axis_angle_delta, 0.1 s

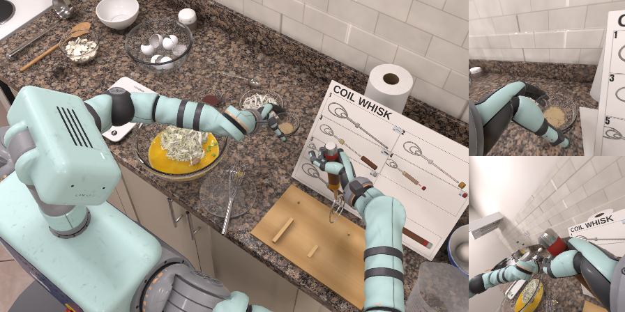R 445 -203 301, -30 94 -17, 95 30 0, 0, tips 17 50 94, 19 32 59, 5 31 55. L 618 -32 116, 39 -54 -74, -81 -58 0, 69, tips 12 6 104, 18 -78 105, 3 -73 106. Base. Camera -139 -480 1197, 45 37 -81, 61 -79 -2

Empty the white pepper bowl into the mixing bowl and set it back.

right position: 0.0 0.0 0.0; rotation: -0.93 -0.36 0.00 0.3; thumb: 0.3 1.1 -0.7; index: 0.0 0.0 -0.4; middle: 0.0 0.4 -0.5
left position: -1.5 1.7 2.8; rotation: -0.06 0.07 -1.00 2.8; gripper: 5.5; thumb: 0.1 -2.7 0.3; index: 0.0 2.2 0.0; middle: 0.0 0.7 -0.1
base: 0.0 0.0 0.0
